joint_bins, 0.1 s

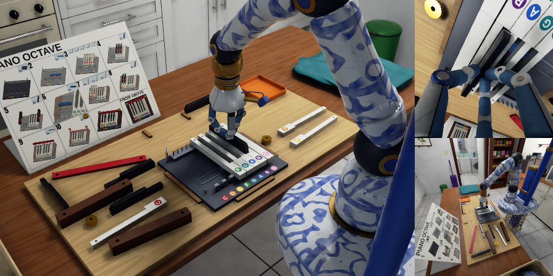R joints -48 23 -45 119 18 45 -98, 447 49 89, 3 -6 -100, -1 100 -6, 7, tips 0 -15 147, 6 7 145, -8 7 145. Torso joints 477. Base. Camera -248 689 765, 62 -51 -59, -64 -76 -2

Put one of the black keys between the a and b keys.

128 128 128 128 128 128 128 0 128 128 128 128 128 128 128 128 128 128 128 128 128
